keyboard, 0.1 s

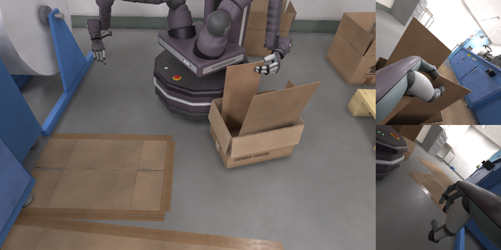R -509 838 1362, 9 95 -31, 33 -32 -89, 27, tips 15 11 122, 15 72 122, 6 35 80, -9 32 71, -22 32 63. L 328 653 1037, -93 18 -32, -33 1 94, 0, tips 14 -38 139, 22 -51 140, 7 -51 140, -9 -37 57, -23 -36 52. Camera 1081, 0 71 71, 100 0 0

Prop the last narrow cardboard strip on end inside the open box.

L> f1 thumb 2 0 0 middle 0 1 0
